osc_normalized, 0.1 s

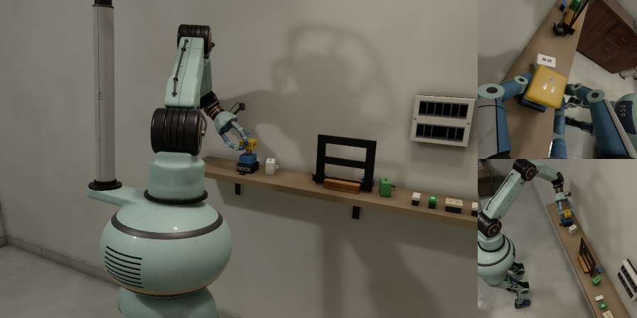R 480 93 112, -2 -77 -63, -100 0 3, 40, tips 0 -50 146, 12 12 147, -12 12 147. Base. Camera -827 -667 533, 82 49 -30, 51 -86 -1

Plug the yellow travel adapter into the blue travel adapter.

[-0.001, 0.001, -0.007, 0.000, 0.000, 0.000, 0.65, 0.000, 0.000, 0.000, 0.000, 0.000, 0.000, 0.000, 0.000, 0.000, 0.000, 0.000, 0.000]
